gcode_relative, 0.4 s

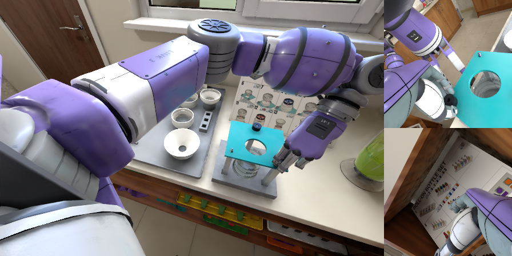R 264 -315 94, 98 21 0, 21 -98 0, 96, tips 15 -12 123, 21 106 124, 4 106 125, -13 107 122. L 459 68 166, 0 -1 -100, 100 1 0, 22, tips 15 -28 125, 24 -65 125, 7 -65 125, -10 -43 56. Base. Head 50 46. Camera 149 61 499, 45 53 -72, 76 -65 0

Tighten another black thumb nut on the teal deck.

T2 G91 G1 X0.1 Y0.5 Z0.2 A-0.2 B0.4 C42.5 S28.4
T2 M100 (thumb) 0.0 3.9 0.2
T2 M100 (index) 0.2 -3.1 0.0
T2 M100 (middle) 0.0 -2.8 0.0
